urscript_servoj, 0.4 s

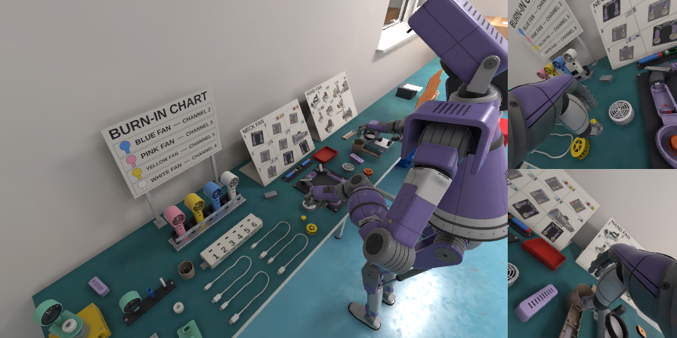R joints -8 27 2 129 5 -45 18, 397 -264 115, 38 -7 -92, 92 6 38, 50, tips 15 14 124, 24 80 125, 6 80 125, -10 40 66. L joints 5 52 -37 132 -21 -79 89, 338 254 74, 23 7 -97, -86 -45 -23, 32, tips 15 -23 124, 24 -70 126, 7 -70 126, -10 -40 66. Torso joints 498. Base. Camera -23 918 899, 56 -51 -65, -70 -71 -5
servoj([-0.1447, 0.4673, 0.0405, 2.2547, 0.0936, -0.7822, 0.3058]) # right
rq_move(122) # right
set_thumb([0.015, 0.014, 0.124]) # right
set_index([0.024, 0.080, 0.125]) # right
set_middle([0.006, 0.080, 0.125]) # right
set_ring([-0.010, 0.040, 0.066]) # right
servoj([0.0811, 0.9138, -0.6500, 2.3039, -0.3685, -1.3736, 1.5504]) # left
rq_move(169) # left
set_thumb([0.015, -0.023, 0.124]) # left
set_index([0.024, -0.070, 0.126]) # left
set_middle([0.007, -0.070, 0.126]) # left
set_ring([-0.010, -0.040, 0.066]) # left
set_torso([0.498])
set_base([0.000, 0.000, 0.0000])

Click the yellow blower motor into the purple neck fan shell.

servoj([-0.1460, 0.4666, 0.0407, 2.2528, 0.0924, -0.7834, 0.3054]) # right
rq_move(121) # right
servoj([-0.0071, 1.0167, -0.5943, 2.2312, -0.4560, -1.2285, 1.6974]) # left
rq_move(172) # left
set_middle([0.007, -0.071, 0.125]) # left
set_ring([-0.010, -0.040, 0.067]) # left
set_base([0.000, 0.000, -0.0001])
